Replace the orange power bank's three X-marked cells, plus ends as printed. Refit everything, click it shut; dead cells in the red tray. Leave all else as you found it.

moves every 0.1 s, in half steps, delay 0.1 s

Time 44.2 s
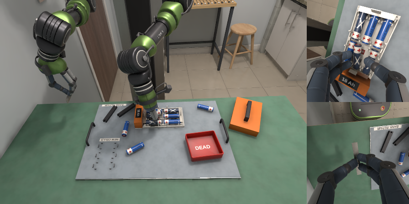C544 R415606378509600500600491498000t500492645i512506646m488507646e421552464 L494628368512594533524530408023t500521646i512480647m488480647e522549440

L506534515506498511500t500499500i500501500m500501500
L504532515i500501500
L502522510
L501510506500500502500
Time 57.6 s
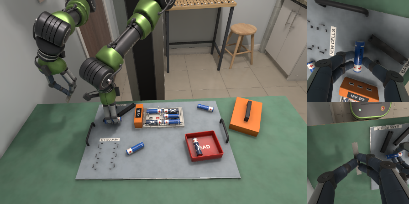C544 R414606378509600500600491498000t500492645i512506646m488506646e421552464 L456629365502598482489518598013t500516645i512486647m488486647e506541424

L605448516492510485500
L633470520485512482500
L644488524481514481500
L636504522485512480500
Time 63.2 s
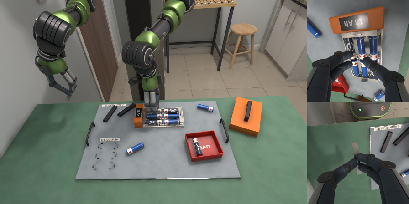C544 R415606378509600500600491498000t500492645i512506646m488506646e421552464 L497625371509594467538528588019t500518646i512482647m488482647e526551449

L528482514506596460500
L528482512519596456500
L529484510529594456500
L527486510531586458500
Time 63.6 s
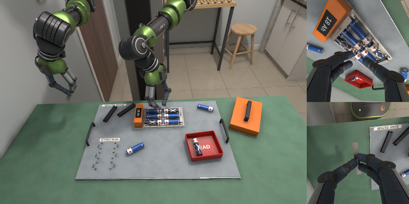C544 R415606378509600500600491498000t500492645i512506646m488506646e421552464 L502622373511593466585509552018t500518646i512483647m488482647e528552453

L523488509527578466500
L519490509518564474500
L515492508511548483500
L509494505503530490500
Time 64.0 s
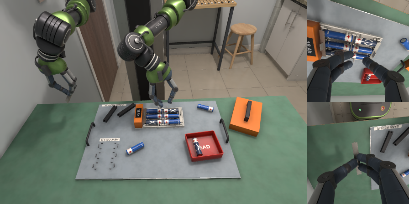C544 R415606378509600500600491498000t500492645i512506646m488506646e422552464 L506620374516595474599485508018t500518646i512483647m488482647e530552456

L505496505
hold
Rt500508497m500495498
hold
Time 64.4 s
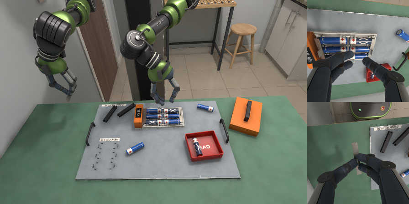C544 R415606378509600500600491498000t500492645i512506646m488506646e422552464 L507620375517595474598482499018t500518646i512483647m488482647e531552457

hold
L500506502t500503500i500497500m500498500
L500516502
L500526502
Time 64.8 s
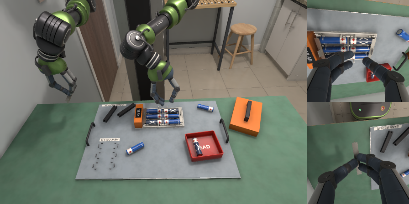C544 R415606378509600500600491498000t500492645i512506646m488507646e421552464 L507620375517595474598482499021t500519646i512482647m488482647e530552457

L502532502
L502530502
L502526502
L500522502
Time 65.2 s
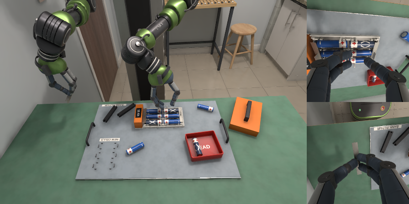C544 R415606378509600500600491498000t500492645i512506646m488507646e422552464 L507626374517595474598482499024t500521646i512480647m488481647e530552456

L500522502
L502520502
L502516500
L504512501
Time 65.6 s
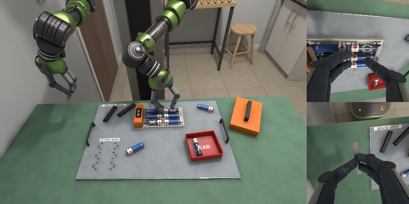C544 R415606378509600500600491498000t500492645i512506646m488507646e421552464 L507630375517595474598482499024t500521646i512480647m488481647e529552455

L506506501
L508502501m500499499
L512502502
L512500502
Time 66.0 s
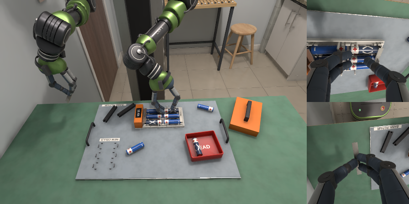C544 R415606378509600500600491498000t500492645i512506646m488507646e421552464 L507631374516595474598483499024t500521646i512479647m488480647e529552455

L510496501
L510492501
L508486501i500504499
L508484503i500506498
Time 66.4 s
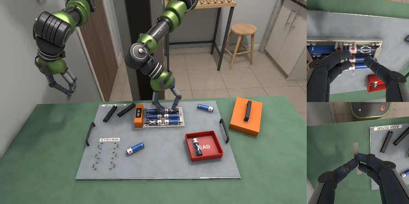C544 R415606378509600500600491498000t500492645i512506646m488507646e421552464 L509630374516595474599483499026t500521646i512476648m488480646e530552456

L508482503i500507498
L508486501500498500500i500507498
L507488497500496500500i500508498
L503492492500494498500
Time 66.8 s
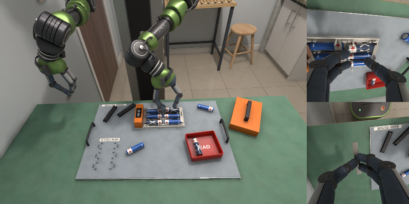C544 R415606378509600500600491498000t500492645i512506646m488507646e421552464 L509627374516595474599483499026t500521646i512476647m488480646e530552457

L502496486500490498500i500509498
L504500484500490498500
L506500485500488500500i500509498
L505500491i500509497
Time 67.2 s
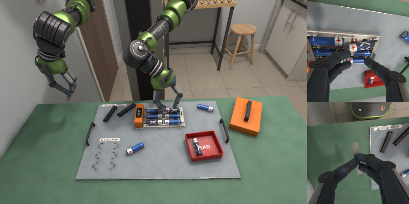C544 R415606378509600500600491498000t500492645i512506646m488507646e421552464 L509627372518595475598483505025t500521646i512478647m488480646e528552453

L503502496500494500500
L498504500
L494502501i500508498
L493494503498498500500
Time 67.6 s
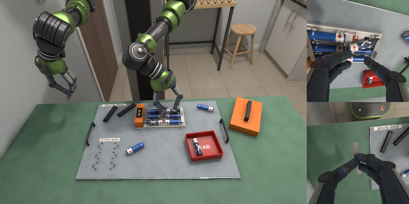C544 R415606378509600500600491498000t500492645i512506646m488507646e421552464 L509627370518595476598483508024t500521646i512480646m488480646e527552452

L497484504498496502500
L501480506497484508500i500503499
L505484507494468515500i500499500
L507492509489450523500i500495502
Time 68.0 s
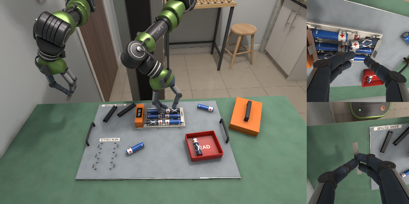C544 R415606378509600500600491498000t500492645i512506646m488507646e422552464 L508625371518595475598484512021t500521646i512487645m488480646e527552452

L508500513487432532500i500494502
L510504516486418538500
L511506518487410545500
L513508518489406545500
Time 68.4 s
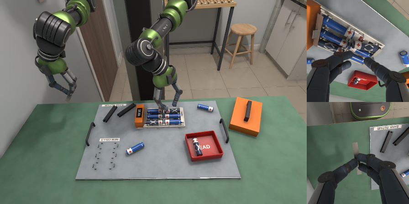C544 R415606378509600500600491498000t500492645i512506646m488507646e422552464 L510625373509596473584507554024t500521646i512481647m488480646e529552454

L513508518493404547500i500499500
L511508518495404548500
L511508518497406548500
L511508518499412546500
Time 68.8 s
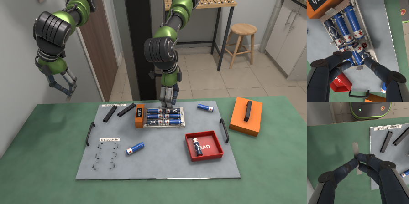C544 R415606378509600500600491498000t500492645i512506646m488507646e422552464 L512627376498595470535528589024t500521646i512480647m488480646e532552458

L510506516502422543500
L508504513503440535500
L505502509502456525500
L503500505502474514500
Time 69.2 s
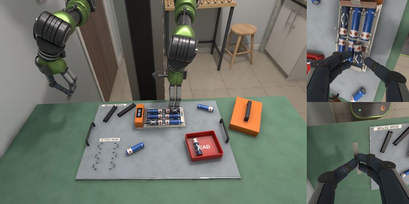C544 R415606378509600500600491498000t500492645i512506646m488507646e421552464 L513628378489594468485530594024t500521646i512480647m488480646e533552463

L501500504501488508500
hold
L500500502
hold
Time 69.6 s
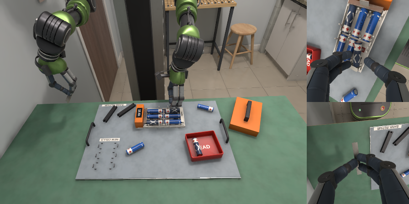C544 R415606378509600500600491498000t500492645i512506646m488507646e421552464 L513628378486594468475528593024t500521646i512480647m488480646e533552464

Lt500499500i500501500
L502508500496500499500t500498499m500501500
L503520496492498497500t500494498i500504499m500503499
L503530494492498497500t500498500i500501500m500501500
L500532490494498499500t500496499i500503499m500503499
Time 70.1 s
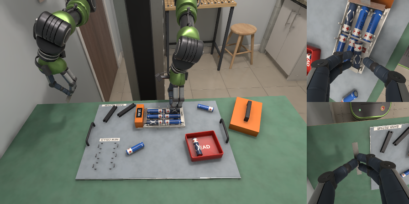C544 R415606378509600500600491498000t500492645i512506646m488507646e422552464 L514631377488593465475531592018t500517644i512482646m488481646e533552464

L499526492496500499500t500502501i500499501m500501501
hold
hold
hold
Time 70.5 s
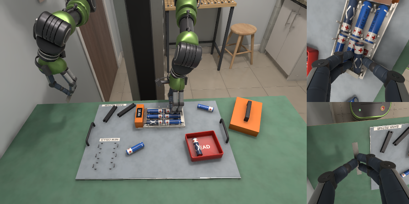C544 R415606378509600500600491498000t500492645i512506646m488507646e422552464 L513634376488592463475533591018t500517645i512482647m488482647e532552463

Lt500503501
Lt500497501i500506500m500505500
hold
Lt500501501i500506500m500506500
Lt500497499i500503499m500503499
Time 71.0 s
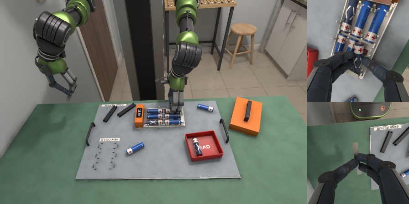C544 R415606378509600500600491498000t500492645i512506646m488507646e422552464 L513634376488592463475533591015t500516646i512485648m488485647e532552463

Lt500491496i500507497m500506497
Lt500485493i500511495m500510495
Lt500485493i500512495m500511495
L500500502t500486494m500511496
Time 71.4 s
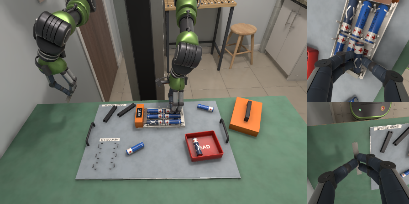C544 R415606378509600500600491498000t500492645i512506646m488507646e422552464 L513634376488592463475533591012t500515645i512486647m488486646e532552463

Li500512495
hold
Lm500512496
hold
L500500502500500502500
L500498502499500508500
L498496502496500516500
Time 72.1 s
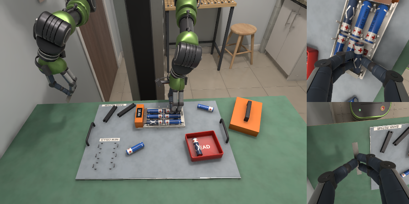C544 R415606378509600500600491498000t500492645i512506646m488507646e422552464 L513634376487592463475533591012t500514644i512486647m488486647e532552463

L496492499495500518500
L496490499495500518500
L498488500
L498482502499500506500
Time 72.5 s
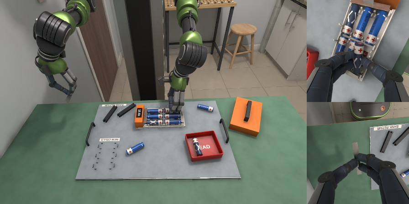C544 R415606378509600500600491498000t500492645i512506646m488507646e422552464 L513633376479590461472532590012t500514644i512486647m488486647e532552464

L500468502
L502456498502496500500
L513456484510482503500
L524462463519466507500
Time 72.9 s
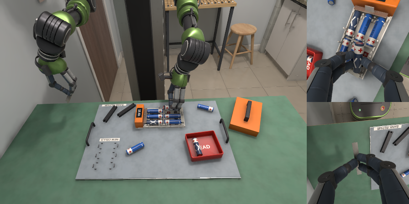C544 R415606378509600500600491498000t500492645i512506646m488507646e422552464 L513627376478590461470531590012t500514644i512486647m488486647e532552465

L540474435529444510500
L553486417536426514500
L563492402543412512500
L568496397543404508500
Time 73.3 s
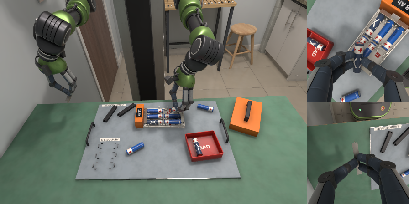C544 R415606378509600500600491498000t500492645i512506646m488507646e422552464 L520624364484594471438513577012t500514644i512486647m488486647e533551448

L568496395542398504500
L568496399538398500500
L562496408533406495500
L552498421525420494500
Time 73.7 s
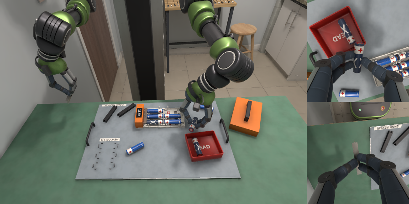C544 R415606378509600500600491498000t500492645i512506646m488507646e421552464 L533623345494599490404497527012t500514644i512486647m488486647e538546426

L539502441517438492500
L526504461511458494500
L513502482505478497500
L505500495
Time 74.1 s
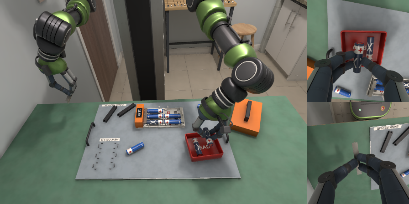C544 R415606378509600500600491498000t500492645i512506646m488507646e421552464 L540624335499600500400499491012t500514644i512486647m488486647e541542417

hold
hold
hold
L500508500500500498500
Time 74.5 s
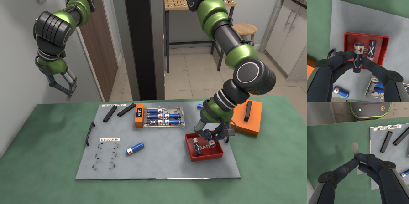C544 R415606378509600500600491498000t500492645i512506646m488507646e421552464 L540624335499600500401499489012t500514644i512486647m488486647e541542417

L500520500t500488496i500513495m500512495
L498532500500498500500
L498540502
L500538502
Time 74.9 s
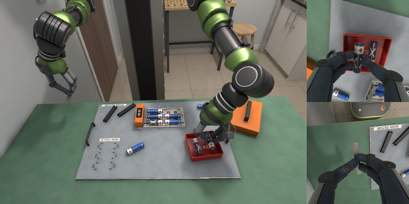C544 R415606378509600500600491498000t500492645i512506646m488507646e421552464 L540629334500600500401500489012t500515645i512486647m488486646e541540415

L500530502
L499518504
hold
Lt500489496i500509496m500509496
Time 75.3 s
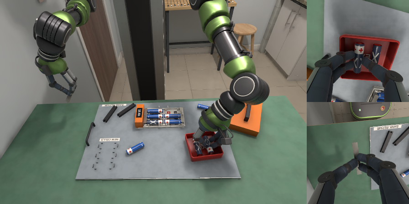C544 R415606378509600500600491498000t500492645i512506646m488507646e421552464 L540633334500600500401500489012t500515645i512486647m488486646e542539412

Lt500493498i500506498m500506498
Lt500496499i500504499m500504499
L500498502500500500500
hold
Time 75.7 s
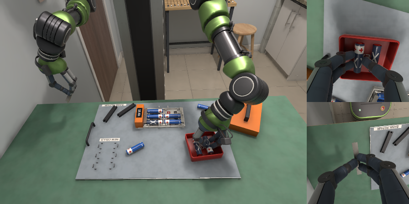C544 R415606378509600500600491498000t500492645i512506646m488507646e421552464 L540634334500600500401500489013t500516646i512486647m488486646e542539412

Li500504498
hold
hold
hold
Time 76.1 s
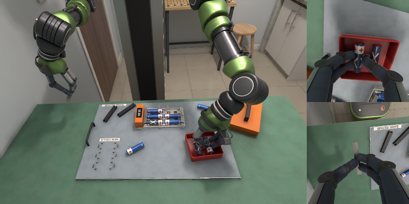C544 R415606378509600500600491498000t500492645i512506646m488507646e421552464 L540633334500600500401500489013t500516646i512486646m488486647e542539413

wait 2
Lm500504498
Lt500498499i500502499m500502499
Lt500501500i500499500m500499500
Lt500502500i500498500m500498500
Lt500503500i500497500m500497500
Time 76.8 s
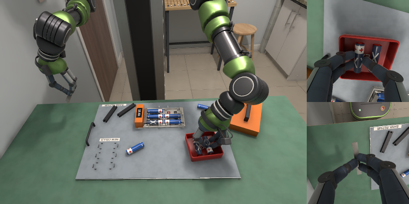C544 R415606378509600500600491498000t500492645i512506646m488507646e421552464 L540633334500600500401500489014t500517646i512486646m488486646e542539413

Li500496500m500496500
hold
hold
Li500497501m500497501
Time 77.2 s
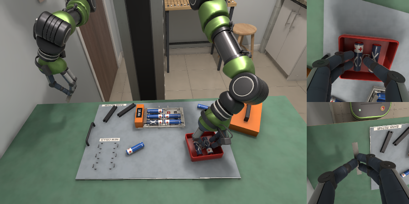C544 R415606378509600500600491498000t500492645i512506646m488507646e421552464 L540633334500600500401500489019t500520646i512484646m488484646e542539413

L502490502
L502478502i500497501
L501464504
L501454506500498500500i500501500
L503458523502488500500i500501500m500501500
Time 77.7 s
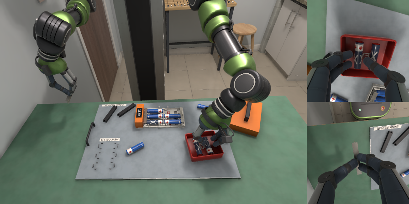C544 R415606378509600500600491498000t500492645i512506646m488507646e421552464 L540629335500600500401500489022t500520646i512481647m488481647e541541416

L507468546502472500500t500499500
L512486579502454500500
L518496608500436498500
L521502631502422498500
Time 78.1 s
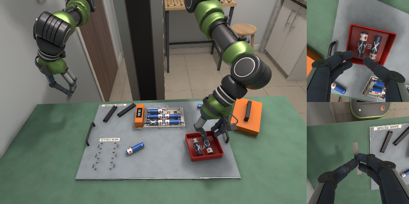C544 R415606378509600500600491498000t500492645i512506646m488507646e421552464 L542625343500600501405500470020t500519646i512482647m488482647e538548434

L523504643503414496500
L522506637503416496500
L520506622501424496500
L514504595501440496500
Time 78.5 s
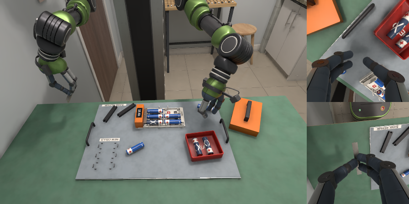C544 R415605378509600500600491498000t500492645i512506646m488507646e422552464 L546625368501600503432502427020t500519646i512482647m488482647e531552462

L512502571500458498500
L508502544500474498500
hold
hold
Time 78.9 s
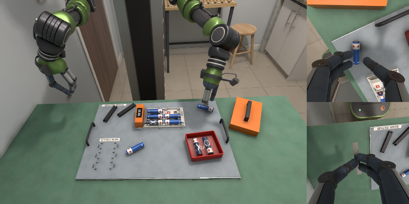C544 R415606378509600500600491498000t500492645i512506646m488507646e422552464 L548626379501600503452503412020t500519646i512482647m488482647e527551473

hold
L500500502
L498510502500498500500t500504500i500496500m500496500
L498520502500494500500
L498536502500492500500i500497500
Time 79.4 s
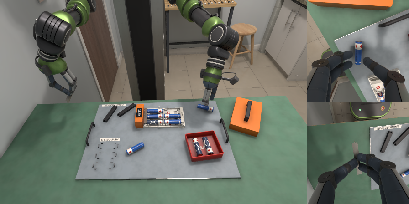C544 R415606378509600500600491498000t500492645i512506646m488507646e422552464 L548627380501600503454503411023t500521646i512481647m488481647e527551473

L497544504500492500500
L497542504
L498534502
L500520502
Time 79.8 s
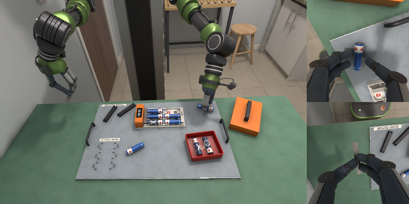C544 R415606378509600500600491498000t500492645i512506646m488507646e422552464 L547635380501600503457504410027t500523646i512479647m488479647e528551471

hold
hold
hold
Lt500495500i500505500m500505500
Lt500494500m500506500
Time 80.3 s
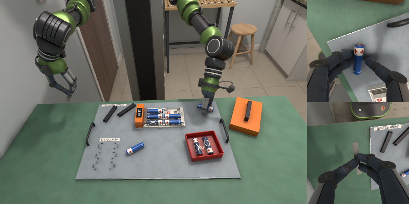C544 R415606378509600500600491498000t500492645i512506646m488507646e422552464 L547636380501600503457503410027t500523646i512479647m488478647e528551471

Lt500494500i500505500m500506500
Lt500494500i500506500m500506500
Lt500494500i500505500m500506500
Rt500508496i500496498 Lt500498499i500501499m500502499
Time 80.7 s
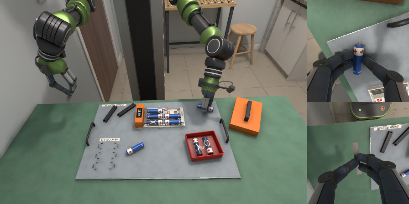C544 R415606378509600500600491498000t500492645i512506646m488507646e422552464 L547636380501600503457503410015t500517646i512484647m488484647e528551471

Lt500495497i500503498m500504498
Lt500492496i500506497m500506497
Lt500490496i500507497m500508497
Lt500491497
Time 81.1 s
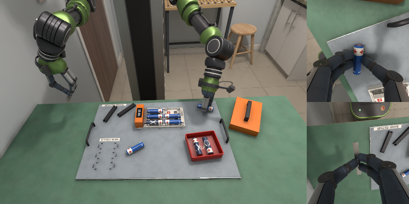C544 R415606378509600500600491498000t500493645i512507646m488507646e422552464 L547636380501600503457503410014t500515645i512485646m488485647e528551471

Li500507498
hold
hold
L500484502
L498468502500502500500
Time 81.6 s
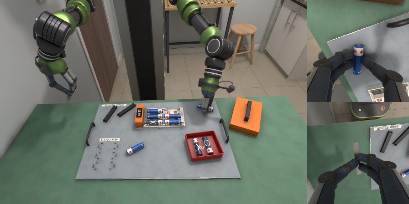C544 R415606378509600500600491498000t500493645i512507646m488507646e422552464 L547636380501600503457503410014t500515645i512484647m488485647e528551471

L492462501498514502500
L486466502497530504500
L476474500495554507500
L468478499493572509500
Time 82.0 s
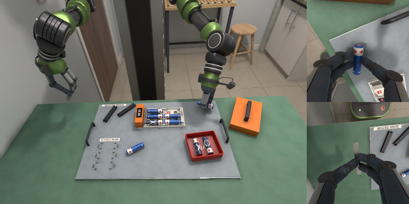C544 R415606378509600500600491498000t500493645i512507646m488507646e422552464 L546630380500600502447502415014t500515645i512484647m488485647e528551472

L460484498488588510500
L456488499486598510500
L454490499484604510500
L454492499482606509500
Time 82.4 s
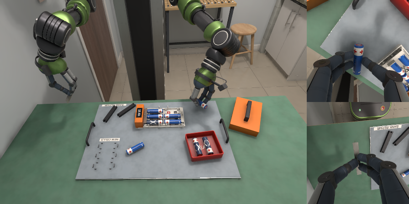C544 R415606378509600500600491498000t500493645i512507646m488507646e422552464 L539628379496600497415495448014t500515645i512484647m488485647e529551468

L454494499479606507500
L452496499477606505500
L452496499475606502500
Rt500506497i500494498m500494497 L452496497474606500500
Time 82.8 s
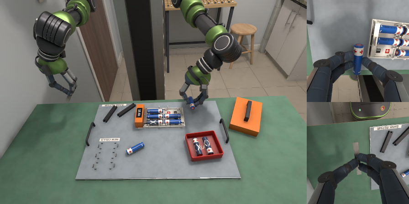C544 R415606378509600500600491498000t500493645i512507646m488507646e422552464 L530627378487599490403489520014t500515645i512484647m488485647e532552460

L452494499470604500500
L452494499466602497500
L453496501462600496500
L454496499460598494500
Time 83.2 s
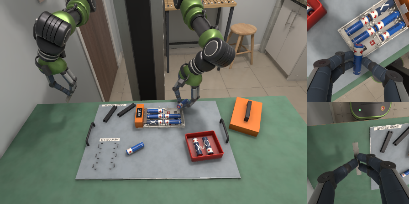C544 R415606378509600500600491498000t500492645i512507646m488507646e421552464 L521626378479596482434500575014t500515645i512484647m488485647e532552458

L458496500467590493500
L462496500475578492500
L472496500485560492500
L480498499491542495500
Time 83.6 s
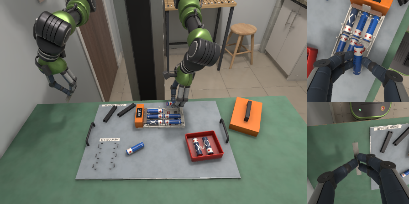C544 R415606378509600500600491498000t500492645i512507646m488507646e421552464 L514626377472593477482519597014t500515645i512484647m488485647e532552457

L490498499494522497500
hold
L500498502
L500498502500500500500
